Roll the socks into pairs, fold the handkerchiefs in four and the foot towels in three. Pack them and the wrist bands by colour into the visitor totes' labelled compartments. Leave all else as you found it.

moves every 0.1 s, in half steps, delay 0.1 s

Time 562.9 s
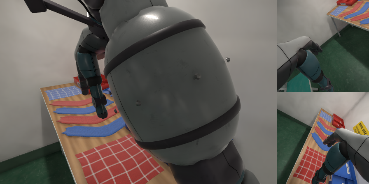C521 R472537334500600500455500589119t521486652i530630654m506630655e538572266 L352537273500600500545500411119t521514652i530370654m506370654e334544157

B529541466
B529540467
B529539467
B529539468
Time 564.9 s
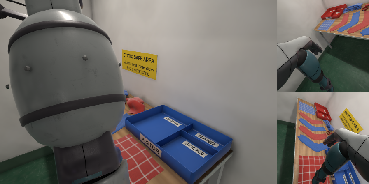C521 R456537351500600500492500600119t521486652i530630654m506630655e492572263 L322537340500600500508500400119t521514652i530370654m506370654e262544239

B510515488
B509513489
B507510491
B506508493
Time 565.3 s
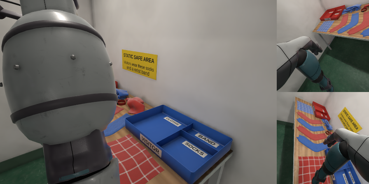C521 R455537353500600500495500600119t521486652i530630654m506630655e488572263 L321537346500600500505500400119t521514652i530370654m506370654e258544247

B505506495
B503504497
B501502498
hold
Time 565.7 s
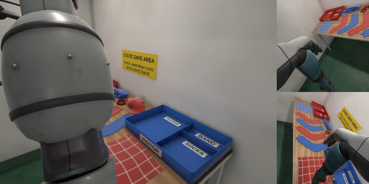C521 R455537354500600500496500600119t521486652i530630654m506630655e487572264 L320538348500600500504500400119t521514652i530370654m506370654e256545250

hold
hold
hold
hold
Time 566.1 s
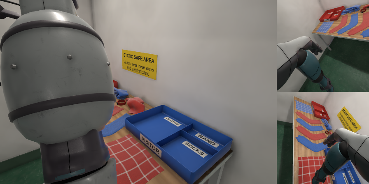C521 R455537353500600500496500600119t521486652i530630654m506630655e487572263 L321537348500600500504500400119t521514652i530370654m506370654e256545250

hold
B501501499
B502503497
B504506495
